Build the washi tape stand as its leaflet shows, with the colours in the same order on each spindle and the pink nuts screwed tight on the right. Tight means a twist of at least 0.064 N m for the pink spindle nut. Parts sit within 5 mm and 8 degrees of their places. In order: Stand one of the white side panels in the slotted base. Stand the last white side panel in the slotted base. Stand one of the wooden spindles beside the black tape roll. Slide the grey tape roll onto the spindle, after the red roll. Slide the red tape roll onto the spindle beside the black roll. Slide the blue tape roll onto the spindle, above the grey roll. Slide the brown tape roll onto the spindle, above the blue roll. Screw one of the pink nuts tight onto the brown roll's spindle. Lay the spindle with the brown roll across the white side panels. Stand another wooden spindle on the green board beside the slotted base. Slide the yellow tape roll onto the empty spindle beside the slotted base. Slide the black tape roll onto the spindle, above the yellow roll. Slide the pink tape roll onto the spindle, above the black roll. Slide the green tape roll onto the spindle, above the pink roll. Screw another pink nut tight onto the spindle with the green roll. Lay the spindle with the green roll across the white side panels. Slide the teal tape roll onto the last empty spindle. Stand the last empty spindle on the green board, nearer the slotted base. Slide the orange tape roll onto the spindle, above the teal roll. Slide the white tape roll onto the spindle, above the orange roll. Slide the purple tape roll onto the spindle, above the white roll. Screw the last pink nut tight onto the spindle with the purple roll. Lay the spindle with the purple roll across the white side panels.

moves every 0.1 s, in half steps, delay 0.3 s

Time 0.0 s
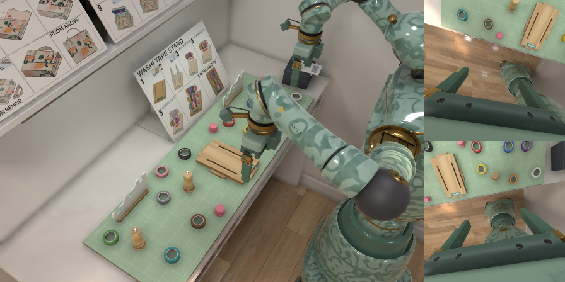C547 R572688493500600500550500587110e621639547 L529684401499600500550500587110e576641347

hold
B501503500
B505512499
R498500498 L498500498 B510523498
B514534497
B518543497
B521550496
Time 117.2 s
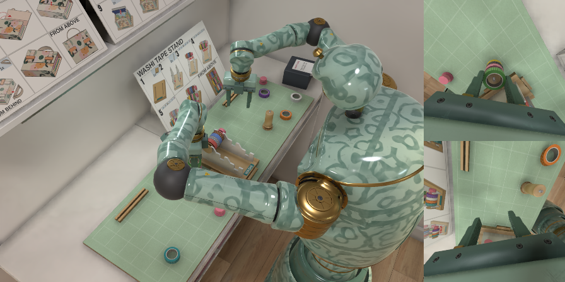C547 R526732508501600500599499485060e591675539 L486744449500600500493500600044e480674379

L500500498500500500516
hold
hold
hold
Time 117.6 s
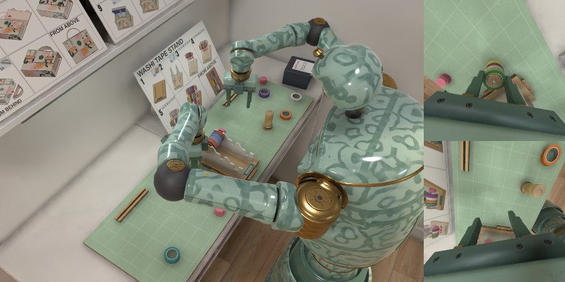C547 R526732508501600500599499485060e591675539 L486745449499600500493500600045e480674379

L502496500
L502478500
L502458498
L509456483500488500500
L520466465500470500500
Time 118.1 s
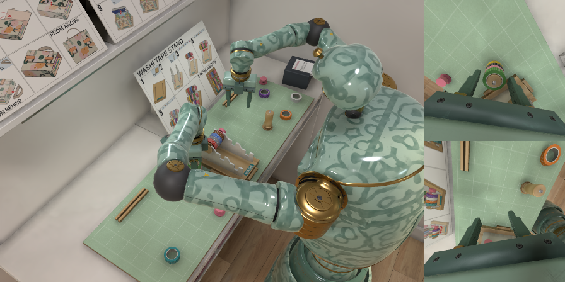C547 R526732508501600500599499485060e591675539 L486745449500600500493500600060e480673379

L535480441500448500500
L546494421500432500500
L552508412500426500500
L552516412498424500500
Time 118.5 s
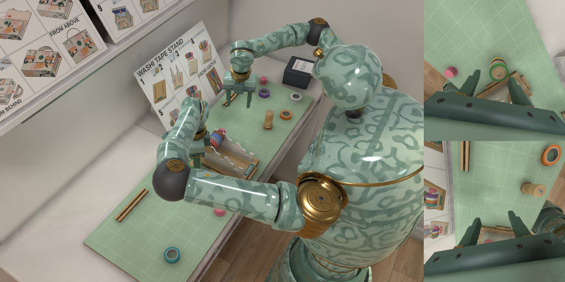C547 R526732508501600500599499485060e591675539 L489737444499600500477500597060e480670372

L551528416498426498500
L548538421500432498500
L534542443500452500500
L520540467498472500500
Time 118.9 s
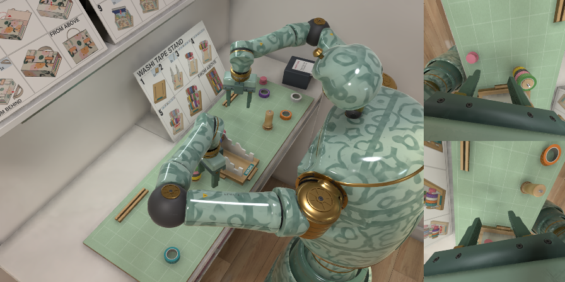C547 R526732508501600500599499485060e591675540 L500739426499600500429500571060e479675356

L511526486498488498500
hold
L502500498500500500500
hold
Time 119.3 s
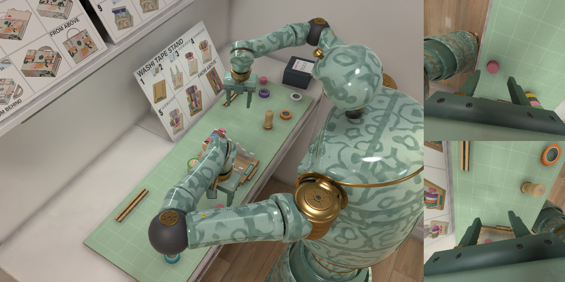C547 R526732508501600500599499485060e591675540 L507748415500600500411500545060e480681349

L500500500500498500500
L500502500500484500500
L500508500500470500500
L502526500500470500500
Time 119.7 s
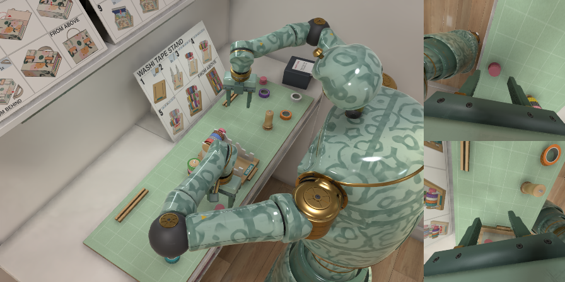C547 R526732508501600500599499485060e591675539 L507748415500600500410500544060e480681349

L502544500500476500500
L500542500500486500500
L500530498
L502516498
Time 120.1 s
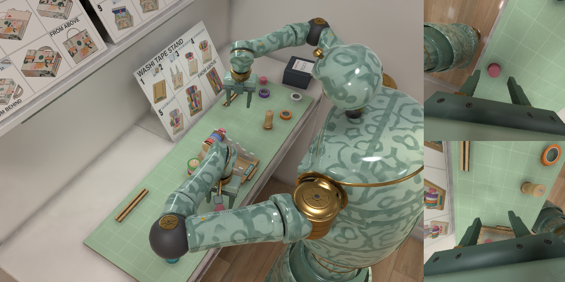C547 R526732508501600500599499485060e591675539 L507753415500600500404500526060e480686350

hold
hold
hold
L500498500500500500460
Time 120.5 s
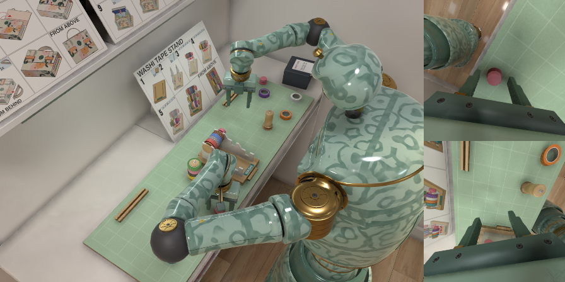C547 R526732508501600500599499485060e591675539 L507759415500600500403500522060e480688350

L500498500500500500460
L500500500500500500460
hold
L500490500500496502500
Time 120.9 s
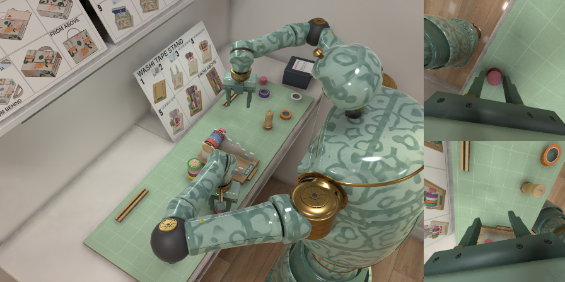C547 R526732508501600500599499485060e591675539 L507759415500600500403500523029e480688350

L499472504500490502500
L496460511500474500500
L490460523500446500500
L485464530500426500500
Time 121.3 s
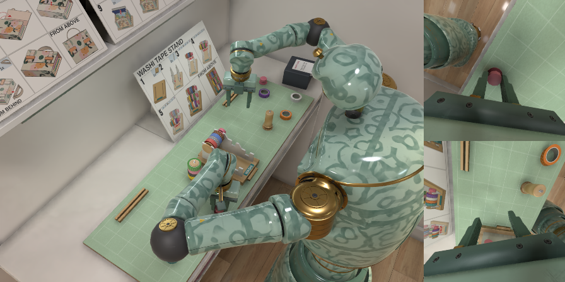C547 R526732508501600500599499485060e591675539 L507756415500600500402500519028e480687350

L482468535500418500500
L481470537500414500500
L481472537500412500500
L484474536500414500500
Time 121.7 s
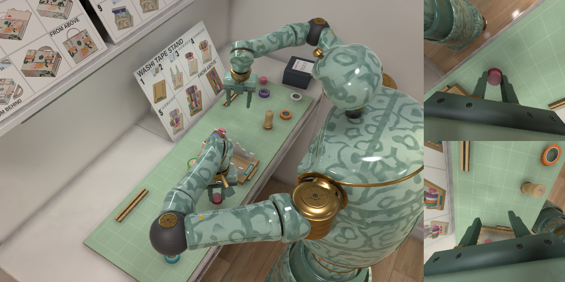C547 R526732508501600500599499485060e591675539 L504748422500600500405500469028e479686354

L483474538500414502500
L481474537500412502500
L481476537500412500500
L483478538500414500500
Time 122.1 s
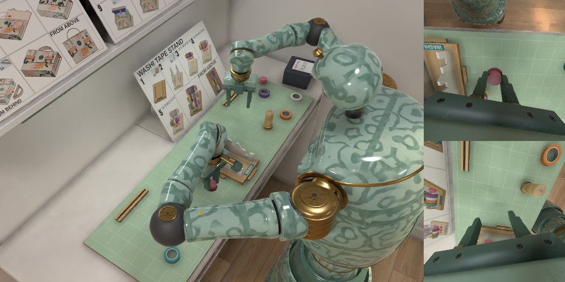C547 R526732508501600500599499485060e591675539 L499742430500600500444500417028e479687361

L483478538500414500500
L482478535500414502500
L482480535500412502500
L483480538500412500500
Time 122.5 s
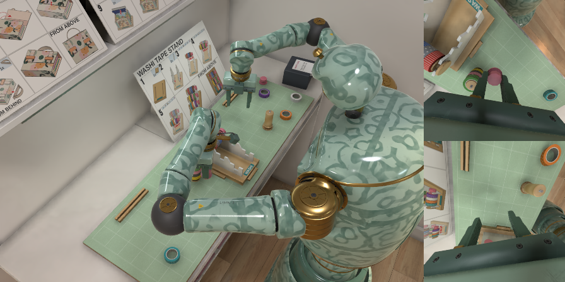C547 R526732508501600500599499485060e591675539 L495737438501600500508500400028e479689368

L483482538500414500500
L482484535500414502500
L482486535500414502500
L484492532502424500500
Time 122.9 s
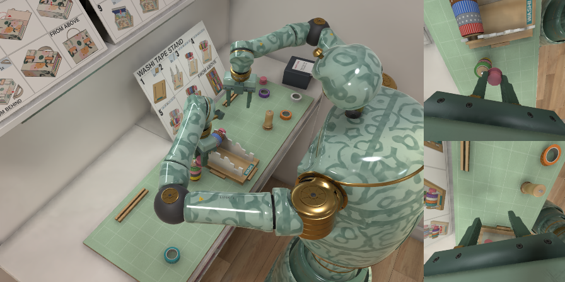C547 R526732508501600500599499485060e591675539 L491733446501600500568500427028e480690376

L490502525502442500500e504504521
L493504517500462500500e502494513
L497502508500482500500
hold
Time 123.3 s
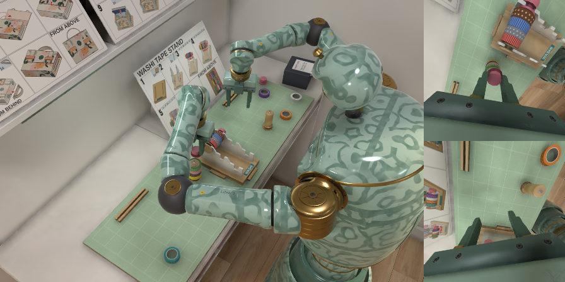C547 R526732508501600500599499485060e591675540 L488731453500600500597500474028e481691382

hold
hold
L500504480
L496508463
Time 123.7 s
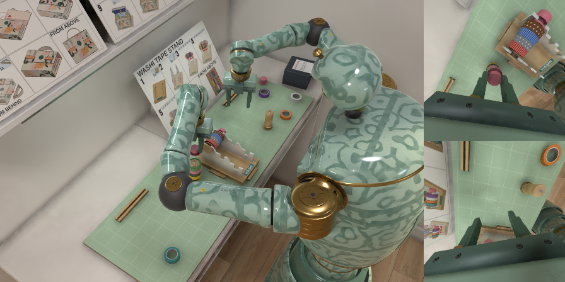C547 R526732508501600500599499485060e591675540 L487732454500600500598500482028e481691383

L497512469
L500516488
L500518498
L500518500
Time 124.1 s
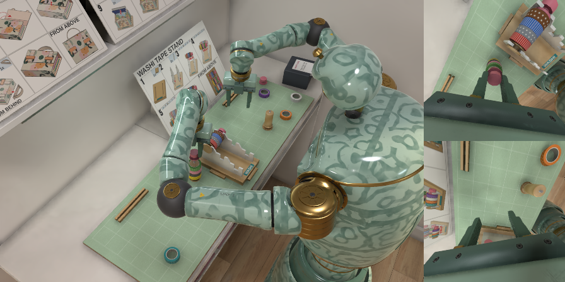C547 R526732508501600500599499485060e591676540 L486733449500600501598500482028e480692378

L500516498
L502516498
hold
hold
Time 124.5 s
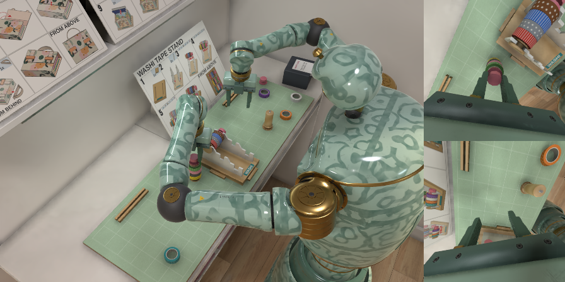C547 R526732508501600500599499485060e591676540 L486738449500600500598500482028e480695378

hold
hold
hold
hold
hold
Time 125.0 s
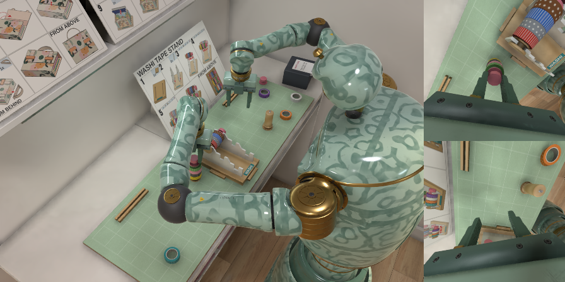C547 R526732508501600500599499485060e591676540 L486738449499600500598501482028e480695378

L500508498500544498500
L500508498500590500500
L500508498500606500500
L500508498498608500500
L500508498498606500500
L500508498498606500500
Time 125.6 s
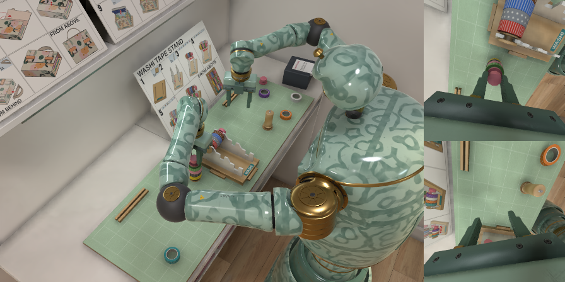C547 R526732508500600500599500485060e591676540 L486738449500600501576501435028e480691377

L500508498498606500500
L500508498498608500500
L500508498498608500500
L500508498500606500500
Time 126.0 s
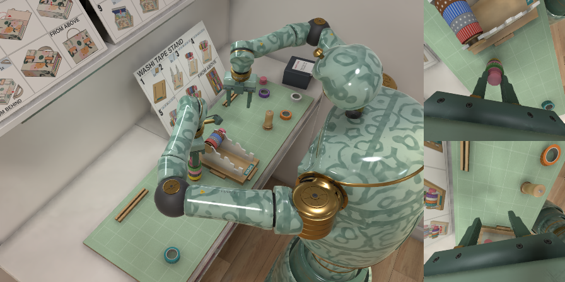C547 R526732508501600500599499485060e591676540 L486738449500600501507501400028e479685377

L500508498500606500500
L500508498498608500500
L500508498498608500500
L500510498500606500500
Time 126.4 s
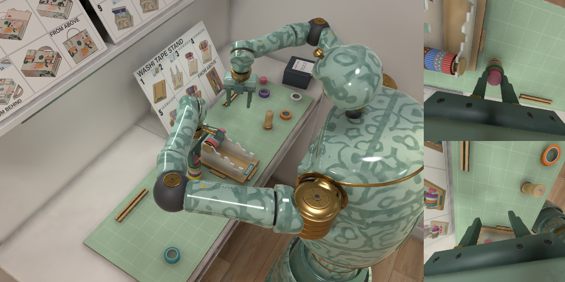C547 R526732508501600500599500485060e591676540 L486738449500600501432501426028e479680377

L500510498500606500500
L500510498500606500500
L500510498500608500500
L500510498500608500500
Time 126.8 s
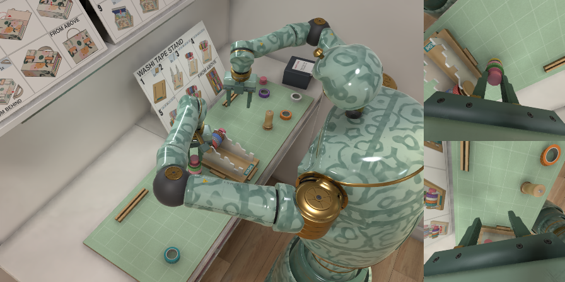C547 R526732508500600500599500485060e591675540 L487738449500600500400500498028e480676377

L500510498500606500500
L500510498500606500500
L500510498500608500500
L500510498500608500500
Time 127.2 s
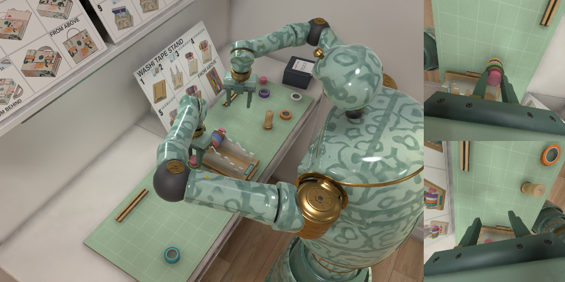C547 R526732508501600500599500485060e591676540 L487738449500600500429500571028e480672378

L500510498500608500500e500500500
L500510498500608500500
L500508498500608498500
L500506498498600498500
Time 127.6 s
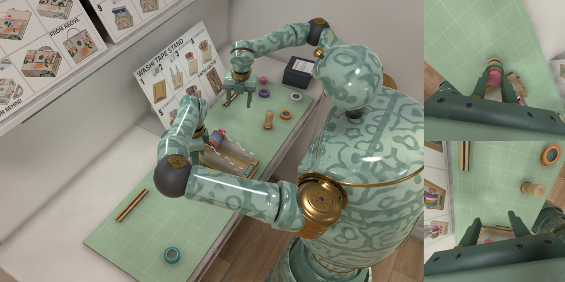C547 R526732508500600500599500485060e591676540 L487738449499600500502500600028e481669378

L500506498498562500500
L500506498500522500500
hold
hold
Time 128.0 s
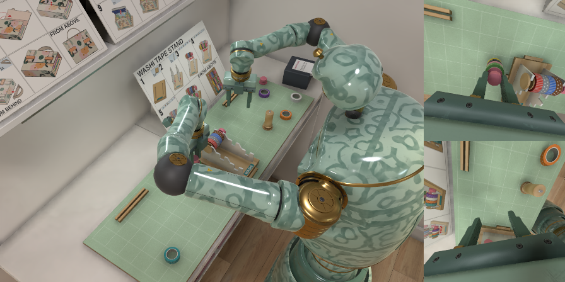C547 R526732508501600500599499485060e591676540 L486738449500600500563500578028e481667379

hold
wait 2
L502506498498500500510
hold
L500502500
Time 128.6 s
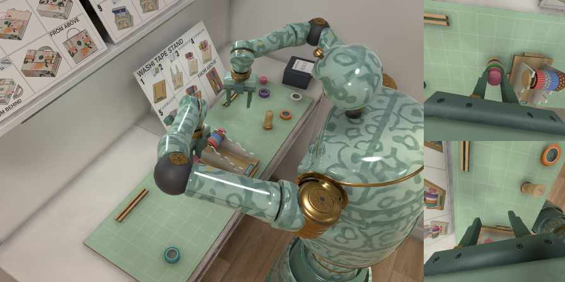C547 R526732508500600500599500485060e591675540 L486738449500600501564500577028e481667378

hold
L502496498502490500500
L502496500500450500500
L500494500500410500500
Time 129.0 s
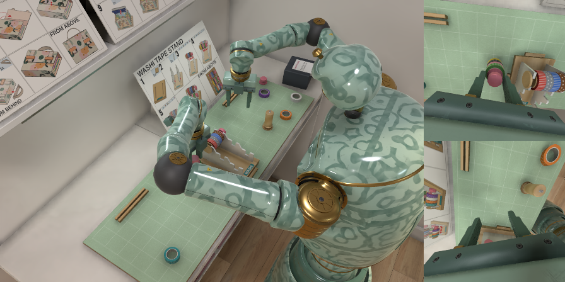C547 R526732508501600500599499485060e591675540 L486739449500600500564500577038e481667379

L500496500500394500500
L502498500500390500500
L502500500500390502500
L500500500500390502500
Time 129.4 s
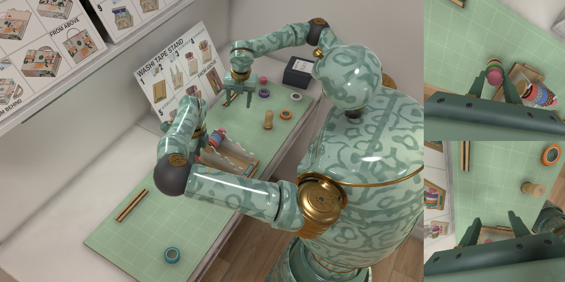C547 R526732508501600500599499485060e591675540 L486738449500600500513500599038e481669378

L502498502500390500500
L500500500500390500500
L500500500500390500500
L500500500500390500500
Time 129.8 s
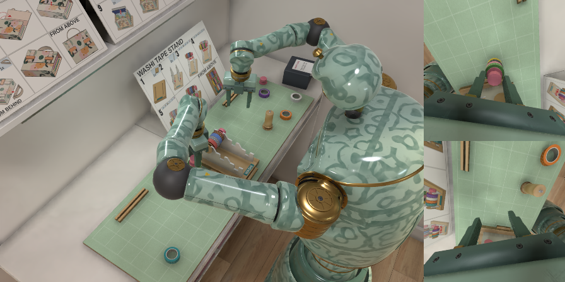C547 R526732508501600500599499485060e591675540 L487738449500600500435500576038e480672378

L500498500500390502500
L500498500500390502500
L500500500500392500500
L500500500500390500500
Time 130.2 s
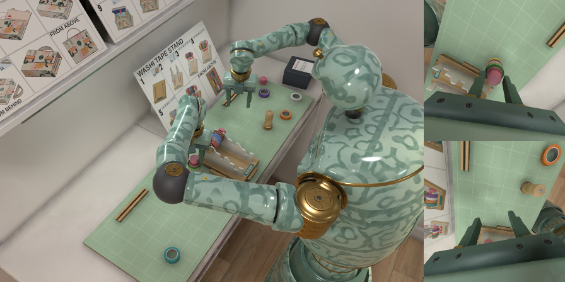C547 R526732508501600500599499485060e591675540 L486738449500600500400500502038e480675378

L500500498500390500500
L500498498500390502500
L502498500500390502500
L502500500500392500500
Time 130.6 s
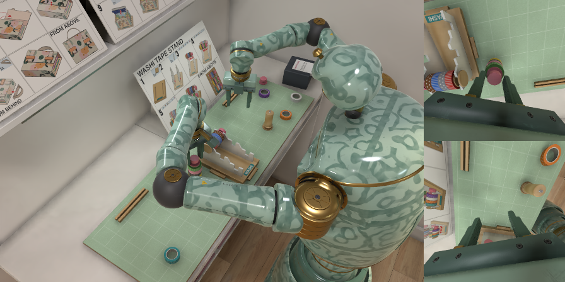C547 R526732508501600500599499485060e591675540 L486738449500600500432501427038e479680377

L500500498500390500500e500530500
L500500498500390500500
L502500500500392500500
L502498500500390500500
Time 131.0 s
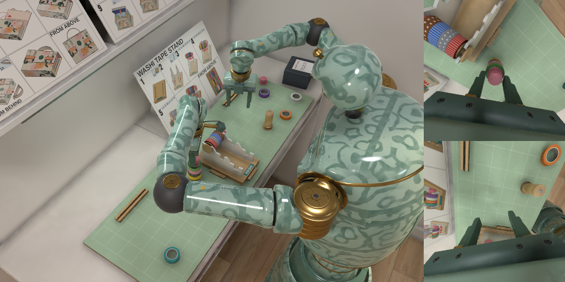C547 R526732508501600500599499485060e591676540 L486738449500600500509500400038e479685377

L502498498500388500500
L502500498500400500500
L500500498500442500500
L500500500500482500500
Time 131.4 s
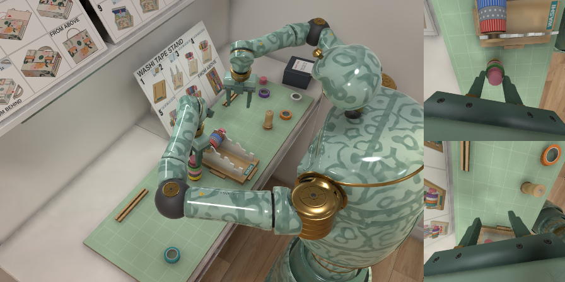C547 R526732508501600500599499485060e591676540 L486738449500600501580501440038e480691377

hold
hold
L500498498500502500462
hold
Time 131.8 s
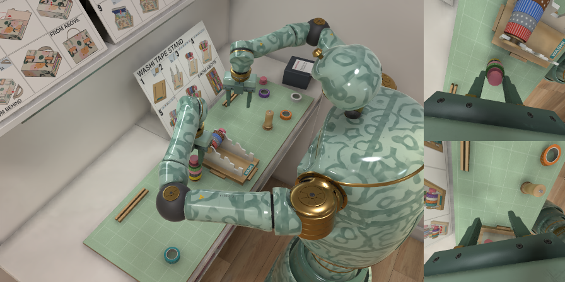C547 R526732508501600500599499485060e591676540 L486738449500600501593501463038e480692377

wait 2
L502500500
L502504500
L502506500500510500500
L502506498500550498500
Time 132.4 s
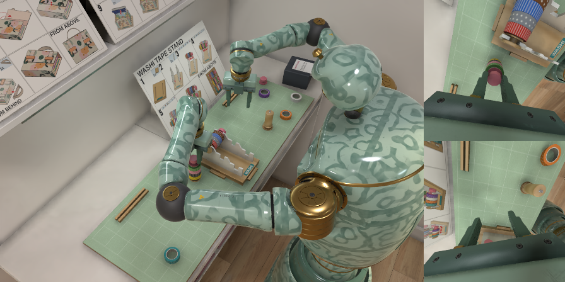C547 R526732508501600500599499485060e591676540 L486738449500600501592500462028e480692377

L502508498500590498500
L502508498498608500500
L502508498498612500500
L500508498498612500500
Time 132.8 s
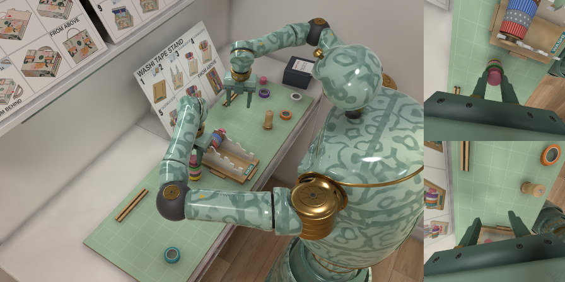C547 R526732508501600500599499485060e591676540 L486738449500600501580501440028e480690377

L500508498498612500500
L500508498498612500500
L500508498498610500500
L501508496500610500500
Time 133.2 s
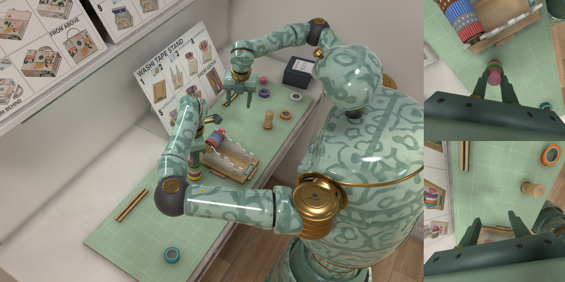C547 R526732508501600500599499485060e591676540 L486738449500600501509501400028e479684377

L499508496500612500500
L498508498500612500500
L498508498498612502500
L500508498500612502500
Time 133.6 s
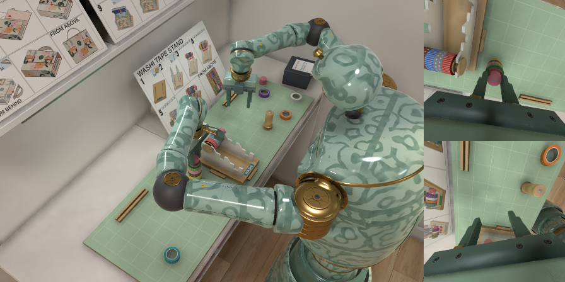C547 R526732508501600500599499485060e591676540 L487738449500600501432501426028e479679377

L498508498500610500500
L498508498500612500500
L498508500500610502500
L498508500500612502500
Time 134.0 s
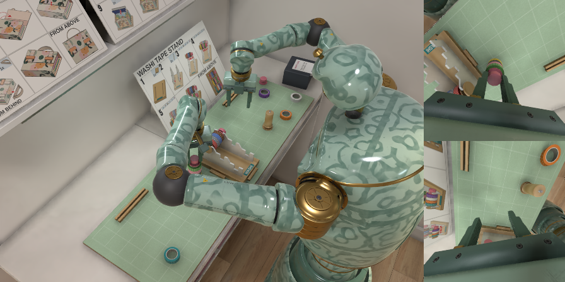C547 R526732508501600500599500485060e591676540 L487738449501600500400501502028e480674377

L498508500500612500500
L498508500500612500500
L500508500502610500500
L500508500502612500500
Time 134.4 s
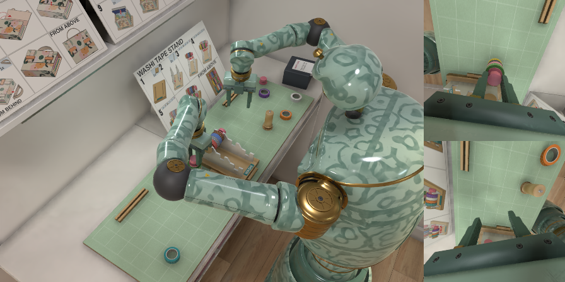C547 R526732508500600500599500485060e591676540 L486738449500600499434500575028e480670378

L500508500500612498500
L500506500500610498500
L500504500500600498500
L500504498500560500500
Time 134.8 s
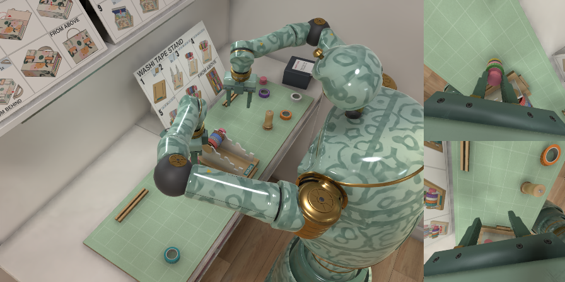C547 R526732508501600500599500485060e591676540 L486738449499600500512500599028e481667379

L500504498500520500500
L500504498500504498500
hold
hold
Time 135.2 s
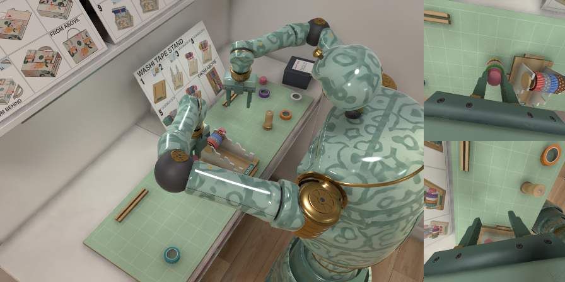C547 R526732508501600500599499485060e591676540 L486738449499600500564501577028e481666379

L502504500500500500500
L502504500500500500510
hold
hold
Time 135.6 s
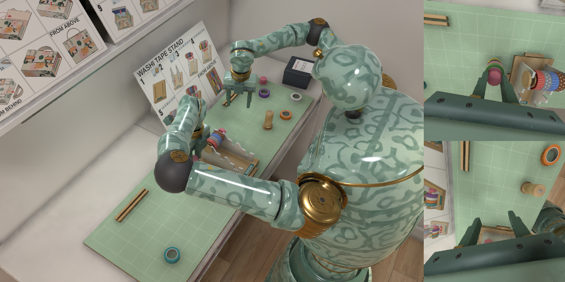C547 R526732508501600500599499485060e591676540 L486738449500600500564500577028e481666379

hold
L500498498500490500500
L500496498500450500500
L500496500500410500500e496516497
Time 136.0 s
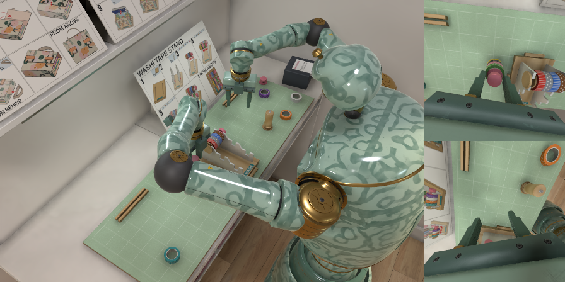C547 R526732508501600500599499485060e591676540 L486739449500600500564500577038e481666379

L500498500500392500500
L500500500500388500500
L500500500500390502500
L502498500500390502500
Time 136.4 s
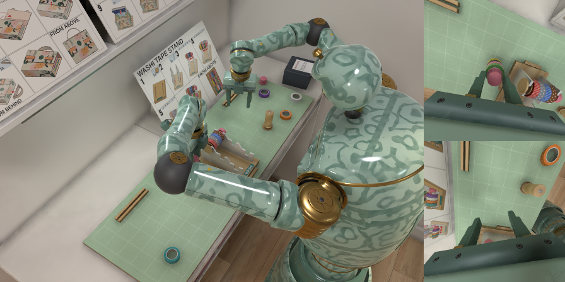C547 R526732508501600500599499485060e591675540 L486738449500600500523500597038e481669378

L502498498500390500500
L500500498500390500500
L500500498500390500500
L500498500500390502500
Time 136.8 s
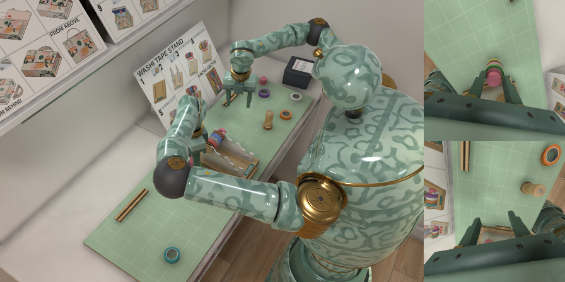C547 R526732508501600500599499485060e591675540 L486738449500600500443500582038e480671378

L502500500500390502500
L502500500500390500500
L500500498500390500500
L500498498500390500500
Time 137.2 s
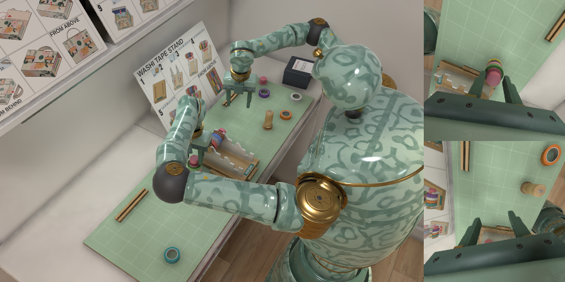C547 R526732508501600500599499485060e591675540 L486738449500600500401500513038e480675378

L502498500500390500500
L502498500500390502500
L502500500498390502500
L500500500500390500500
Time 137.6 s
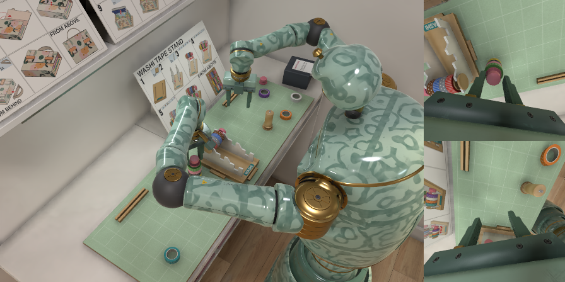C547 R526732508501600500599499485060e591675540 L486738449501600500424501435038e479679377

L500500500500390500500
L502500498500390500500e500530500
L502498500500392500500
L500500500500392500500
